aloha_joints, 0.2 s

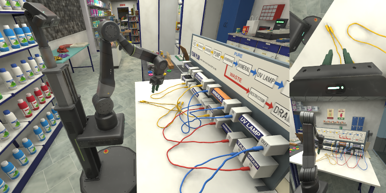R joints -25 22 94 14 69 -113, 423 151 132, -16 17 -97, 74 68 0, 33. Torso joints 387. Base. Camera 305 -789 635, 4 86 -51, 100 -7 -5
[-0.430, 0.380, 1.643, 0.238, 1.202, -1.979, 0.30, 0.387, 0.000, 0.000, 0.000]

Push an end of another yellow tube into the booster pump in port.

[-0.532, 0.382, 1.689, 0.202, 1.174, -2.113, 0.30, 0.387, 0.000, 0.000, 0.000]
